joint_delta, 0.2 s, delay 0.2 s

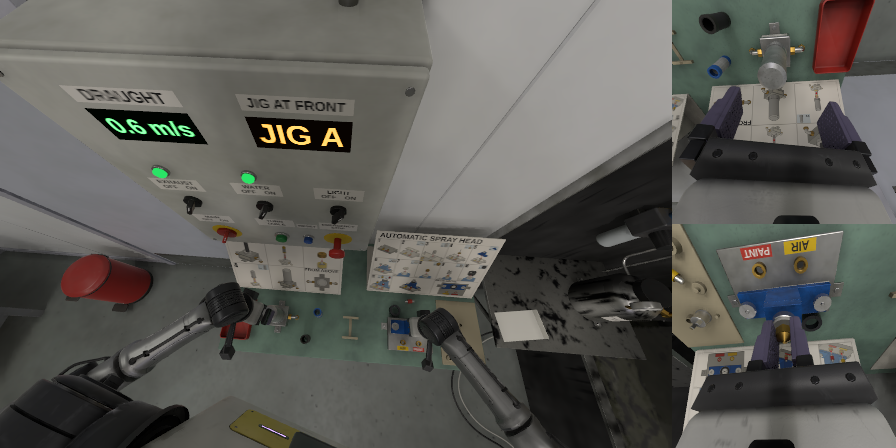R joints 9 41 -52 104 32 -78 31, 319 -237 107, -1 0 -100, -31 95 0, 17. L joints -25 40 -18 141 25 -99 41, 195 264 245, 0 0 -100, 0 100 0, 94. Torso joints 518. Base. Camera 218 19 939, 41 14 -90, 32 -95 0

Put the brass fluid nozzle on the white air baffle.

R415428644497443447918491 L502500501502502497501500 T498
